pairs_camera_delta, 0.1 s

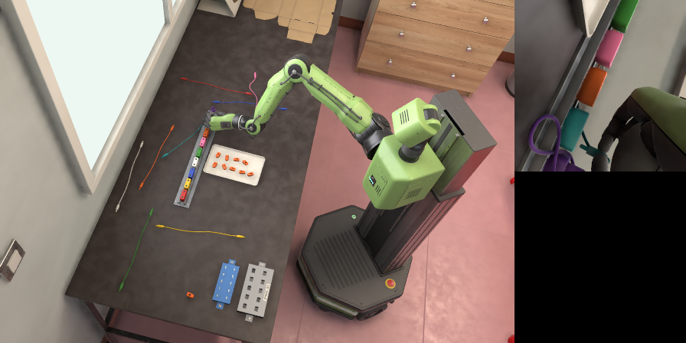R -197 -233 2032, -53 -56 63, -84 43 -33, 0, tips 18 37 106, 19 55 107, 6 45 63, -10 43 56. Base. Camera 1669, 7 -53 -84

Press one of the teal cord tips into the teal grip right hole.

position x=+0 y=+3 z=+5 rotation rx=-0.1 ry=+0.0 rz=-0.1 thumb thumb_x=+0 thumb_y=+8 thumb_z=-4 index index_x=+2 index_y=-10 index_z=-6 middle middle_x=+0 middle_y=-1 middle_z=+0 ring ring_x=+0 ring_y=+0 ring_z=+0 | base forward=+0 left=+0 turn_left=+0.0
